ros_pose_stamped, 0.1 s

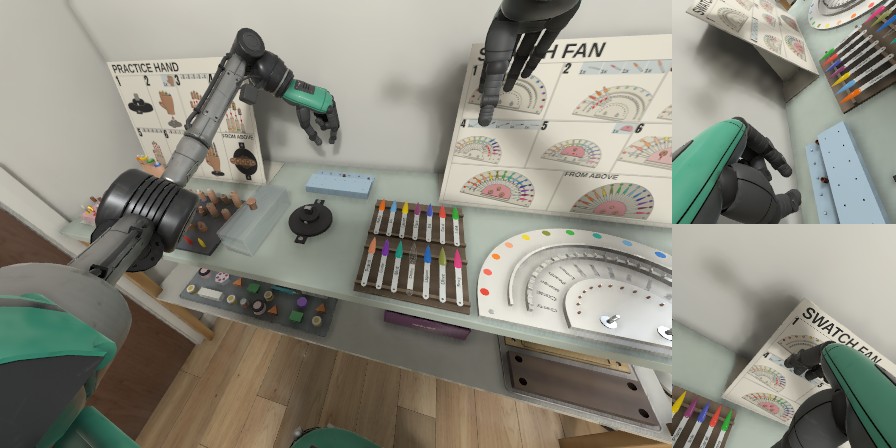R 602 4 257, 0 0 -100, 100 0 0, 96, tips 15 -12 123, 21 106 124, 4 106 125, -13 107 122, -28 104 102. L 664 309 128, 19 -3 -98, -32 94 -9, 6, tips 15 -32 124, 15 -62 126, 6 -44 74, -10 -40 66, -22 -40 59. Camera 181 37 404, 61 35 -71, 40 -91 -10
right_pose: {position: {x: 0.6019, y: 0.0038, z: 0.2567}, orientation: {x: 0.707, y: 0.707, z: 0.000, w: 0.000}}
right_gripper: {position: 0.0960}
right_thumb: {thumb_x: 0.0150, thumb_y: -0.0120, thumb_z: 0.1231}
right_index: {index_x: 0.0211, index_y: 0.1056, index_z: 0.1242}
right_middle: {middle_x: 0.0040, middle_y: 0.1063, middle_z: 0.1253}
right_ring: {ring_x: -0.0125, ring_y: 0.1067, ring_z: 0.1216}
right_little: {little_x: -0.0281, little_y: 0.1044, little_z: 0.1022}
left_pose: {position: {x: 0.6636, y: 0.3089, z: 0.1285}, orientation: {x: -0.167, y: 0.981, z: -0.029, w: 0.091}}
left_gripper: {position: 0.0058}
left_thumb: {thumb_x: 0.0147, thumb_y: -0.0318, thumb_z: 0.1244}
left_index: {index_x: 0.0154, index_y: -0.0617, index_z: 0.1258}
left_middle: {middle_x: 0.0063, middle_y: -0.0436, middle_z: 0.0741}
left_ring: {ring_x: -0.0098, ring_y: -0.0399, ring_z: 0.0658}
left_little: {little_x: -0.0215, little_y: -0.0396, little_z: 0.0592}

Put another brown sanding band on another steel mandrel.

right_pose: {position: {x: 0.6017, y: 0.0040, z: 0.2567}, orientation: {x: 0.708, y: 0.707, z: 0.000, w: 0.000}}
left_pose: {position: {x: 0.6839, y: 0.2836, z: 0.0840}, orientation: {x: -0.102, y: 0.990, z: -0.030, w: 0.092}}
left_thumb: {thumb_x: 0.0148, thumb_y: -0.0318, thumb_z: 0.1243}
left_index: {index_x: 0.0153, index_y: -0.0617, index_z: 0.1257}
left_middle: {middle_x: 0.0063, middle_y: -0.0436, middle_z: 0.0735}
left_ring: {ring_x: -0.0098, ring_y: -0.0398, ring_z: 0.0658}
left_little: {little_x: -0.0213, little_y: -0.0396, little_z: 0.0593}
